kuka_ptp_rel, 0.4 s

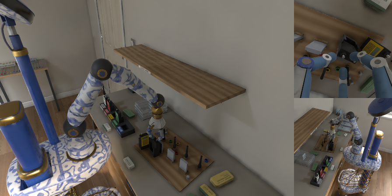R joints 22 25 4 110 -2 45 -105, 468 -137 163, 0 0 -100, 4 100 0, 32, tips 0 -24 146, 21 12 147, -21 12 146. Torso joints 528. Base. Camera 14 -806 915, 43 74 -51, 86 -52 -2

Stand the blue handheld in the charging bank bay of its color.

PTP_REL {A1 0.10, A2 0.68, A3 -0.05, A4 0.28, A5 -0.07, A6 -0.94, A7 -0.08}
GRIP(37.6)
SET_thumb({thumb_x 0.0, thumb_y -5.6, thumb_z 0.1})
SET_index({index_x 3.8, index_y 2.2, index_z 0.1})
SET_middle({middle_x -3.9, middle_y 1.9, middle_z 0.0})
